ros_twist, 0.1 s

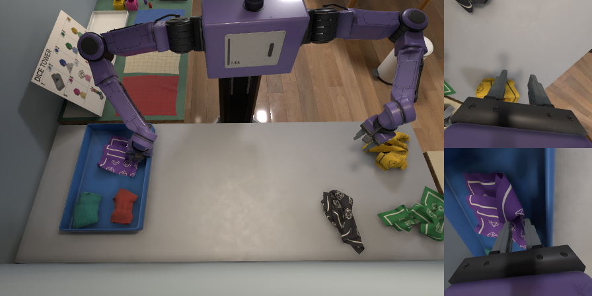R 348 -504 819, -3 -46 -89, 7 89 -46, 28. L 408 415 933, 0 0 -100, -92 -38 0, 45. Base. Camera 766 -151 1757, -42 2 -91, 8 100 -1

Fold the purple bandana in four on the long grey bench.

right_twist: {linear: {x: 0.004, y: 0.033, z: 0.070}, angular: {x: 0.26, y: 0.04, z: -0.01}}
right_gripper: {position: 0.031}
left_twist: {linear: {x: 0.000, y: 0.000, z: 0.000}, angular: {x: 0.00, y: 0.00, z: 0.00}}
left_gripper: {position: 0.045}
cmd_vel: {linear: {x: 0.000, y: 0.000}, angular: {z: 0.00}}
